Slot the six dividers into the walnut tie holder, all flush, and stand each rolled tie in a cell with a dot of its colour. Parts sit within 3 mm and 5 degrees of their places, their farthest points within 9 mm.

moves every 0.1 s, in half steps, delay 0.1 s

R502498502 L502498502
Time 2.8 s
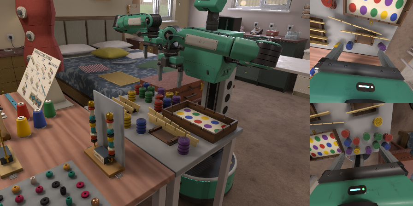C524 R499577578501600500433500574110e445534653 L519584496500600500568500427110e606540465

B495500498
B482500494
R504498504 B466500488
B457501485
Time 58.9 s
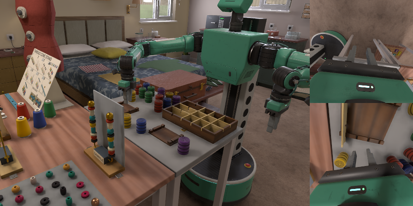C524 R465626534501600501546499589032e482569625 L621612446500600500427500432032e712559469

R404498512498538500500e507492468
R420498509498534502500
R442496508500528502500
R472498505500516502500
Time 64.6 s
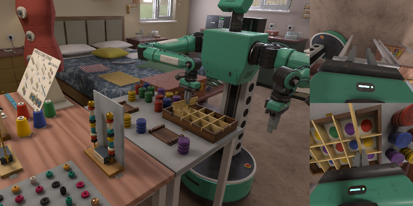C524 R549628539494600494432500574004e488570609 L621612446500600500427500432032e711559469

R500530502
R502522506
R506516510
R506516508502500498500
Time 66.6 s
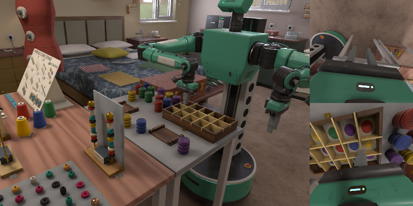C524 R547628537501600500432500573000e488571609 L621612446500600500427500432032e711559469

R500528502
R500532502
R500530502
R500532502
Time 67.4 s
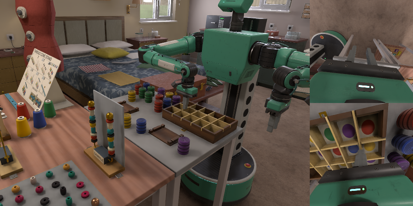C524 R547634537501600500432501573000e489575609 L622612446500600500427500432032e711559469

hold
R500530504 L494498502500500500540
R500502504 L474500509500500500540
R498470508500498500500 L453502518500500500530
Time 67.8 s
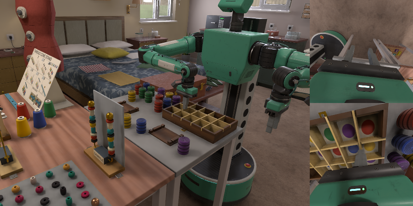C524 R547634537500600500432500573000e489575609 L621612446500600500427500432054e711559469

R495448526498486500500 L427502529
R490446550498474500540 L412502540
R487468569500466500540e474474557 L400506544
R481488577500464500540e479484563 L396508541
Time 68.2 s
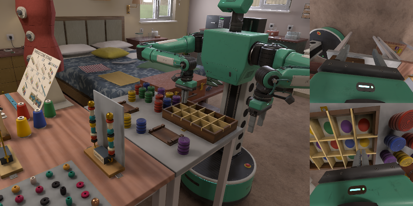C524 R546627542500600500425501567004e486571614 L607614451500600500427500432073e699560462

R481498581502466500540e477492573 L396508539
R482500583502466500529e481496575 L396508541
R481500581500464500500e482496583 L396508543
R481500577500466500500e487496579 L398508540
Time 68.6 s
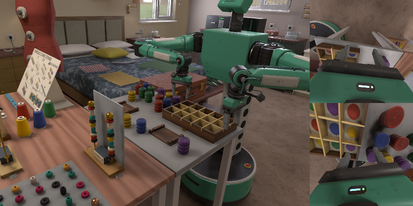C524 R541626560500600500409500542073e481569629 L582616460500600500427500432073e677561455

R485500565500468500500e491494568 L396508541
R490500548502474500500 L398510540e390500499
R495500528502486500500 L396510541
L396506539
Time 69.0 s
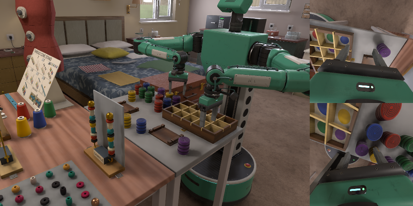C524 R538626572501600500402501522073e479568643 L560618468500600500427500432073e654561453

R500498502500500500500 L396508541
L400510538
L398510540
L400508538e394504539
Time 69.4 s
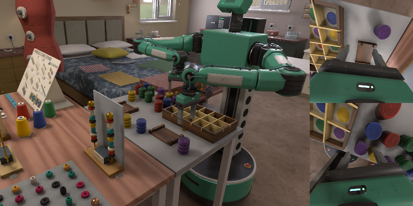C524 R538626573501600500402501522073e479568644 L540620474500600500427500432073e631563457

L400508538e398504544
R502500502 L398508538e396504553
L398510538
L398508538
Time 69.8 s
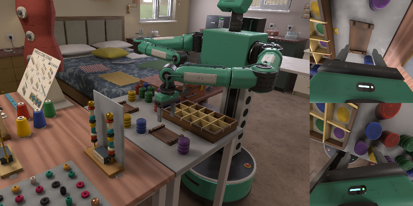C524 R538626573501600500402501522073e479567644 L515623483501600500427501432073e609564465

L402508538
L407506534
L423506527
L445504520
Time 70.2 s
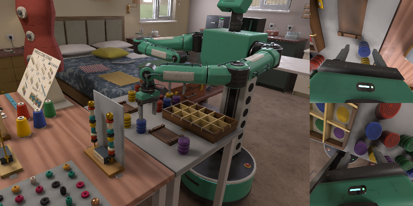C524 R538626573501600500402501522073e479567644 L494625491501600500427501432073e588565480

L472500511
hold
hold
hold
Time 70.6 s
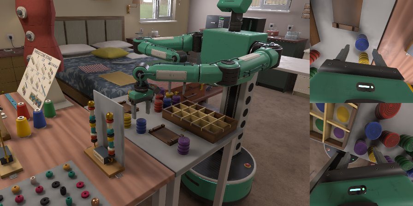C524 R538626573501600500402501522073e479567644 L488625493500600500427500432073e581566488

hold
hold
L504498498
R504498500 L504500496
hold
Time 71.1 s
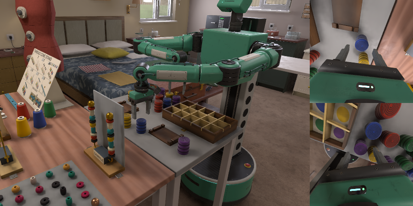C524 R538626573501600500402501522073e479567644 L488625492500600500427500432073e582566488

L504498500
hold
hold
L504518500e494508506
L504538500e492516508
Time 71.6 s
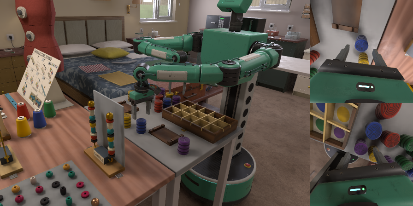C524 R538626573501600500402501522073e479567644 L488625492500600500427500432073e582566487

L504552500
L502552502502500500482
L504536502
L502516500500500500500
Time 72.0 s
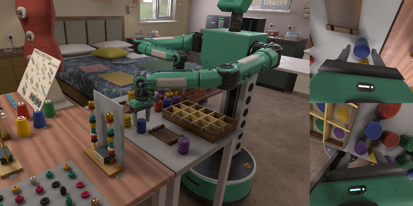C524 R538626573501600500402501522073e479567644 L489636492500600501427501432056e581570488

hold
hold
L504498500500500500483
hold
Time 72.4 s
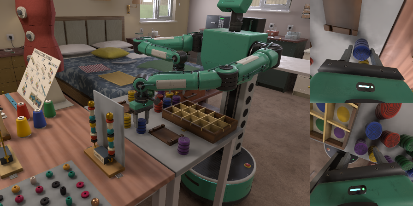C524 R538626573501600500402501522073e479567644 L489637492500600500427501432044e581572489

hold
hold
L502494502500500500497
L506472502
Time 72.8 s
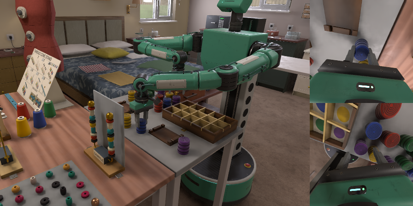C524 R538626573501600500402501522073e479567644 L489637492501600501427501432036e581572489

L514448503
L532426507500494502500
L551416512500488500500e540454454
L569418515500484500500
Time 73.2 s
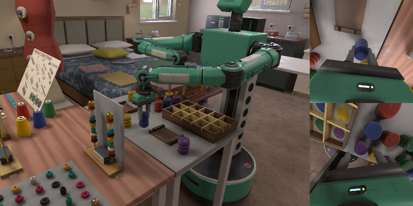C524 R538626573501600500402501522073e479567644 L491628493500600500428500431035e584568485

L581430521500482500500
L595456524500480500500
L605480527502478498500
L609496527502480498500
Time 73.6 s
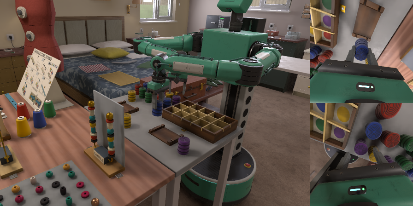C524 R538626573501600500402501522073e479567644 L510614498499600499439499421035e597560473

L611500527502480498500e574500455
L609500527502480498500
L609498529502478498500
L609500529500480500500
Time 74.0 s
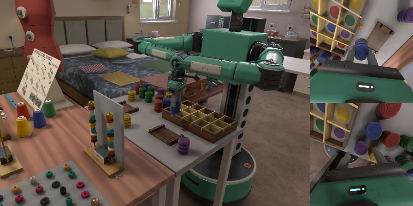C524 R538626573501600500402501522073e479567644 L530614503500600500450500414035e614560463

L611500529500480500500
L611500529502480498500e571498475
L609500527502480498500
L609500527502478498500
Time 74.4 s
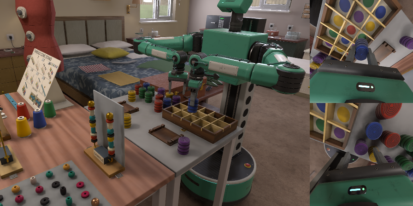C524 R538626573501600500402501522073e479567644 L555614510499600500465500406035e629561457

L607500529502478498500
L603512528500480498500
L595522526500482498500
L577528521502482498500
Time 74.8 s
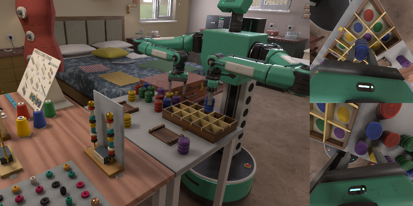C524 R538626573501600500402501522073e479568644 L577616516499600500479500402035e644562454

L555524516502484498500
L528516509
hold
hold
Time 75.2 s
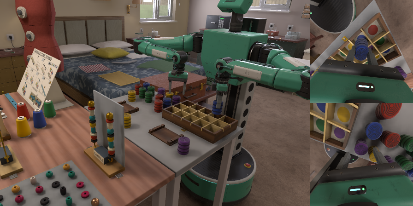C524 R538626573501600500402501522073e479568644 L586620518500600501488501401035e652565453

hold
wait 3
L500498504
hold
hold
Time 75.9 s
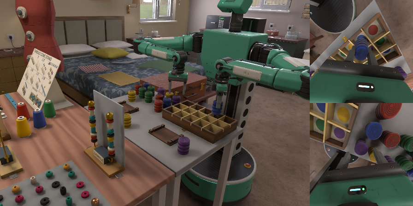C524 R538626573501600500402501522073e479568644 L586620518500600501488501401035e652565453

hold
R502520502 L502518500e502502500
R502542504 L502538500
R502552504 L502552500
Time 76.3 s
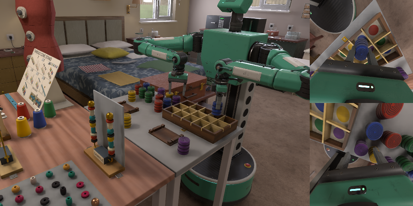C524 R538629573501600500402501522073e479568644 L586623518500600501487501401035e652565453

R502552502500500500482 L502552502
R502536500 L502538502498500502500
R502518500 L502522502
hold
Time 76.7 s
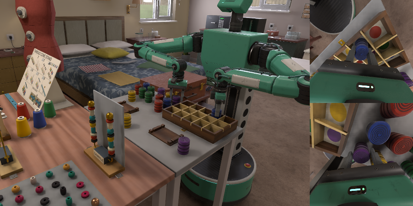C524 R538638573501600500402501522055e480574644 L586632518500600500488500401035e652570454

L500500502
hold
R500498502500500500483 L500498500500500500528
hold
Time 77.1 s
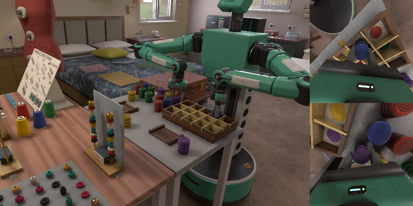C524 R539638573501600500402501522051e480575644 L586633518500600500488500401035e652571454

hold
hold
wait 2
R502472502500500500497 L500472502
R502442502 L496448496500500500510
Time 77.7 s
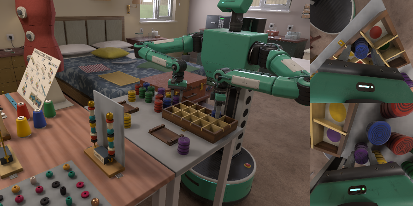C524 R538638573501600500402501522038e480575644 L586633518500600500488500401063e652571454

R502414500498498500500 L479446473
R506402494 L458460446
R519416467500498500500e500450452 L443480426e500482500
R533444437502496500500e506464414 L436494419e494490500
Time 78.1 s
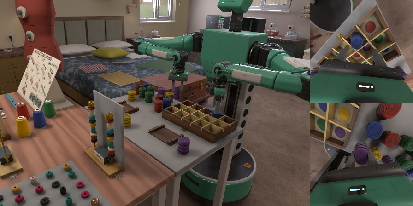C524 R539622573501600500402501521035e479567644 L581623512500600500488500401073e653566453

R546470414e515482389 L434502417e488498501
R552490406500498500500e529496381 L434504419e480498501
R556498402498496500500e533500384 L432502417
R556498402498496500500 L432502417
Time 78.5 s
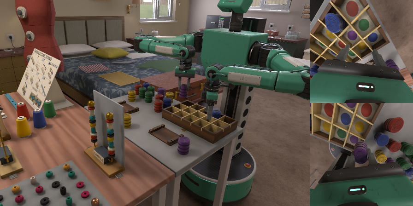C524 R547615556501600501402501519035e483561622 L568623495500600501488501401073e651564453

R554498404 L434502419
R556500404498498500500 L432502419
R554500404498496500500 L434502419
R552498404498496500500 L433502421
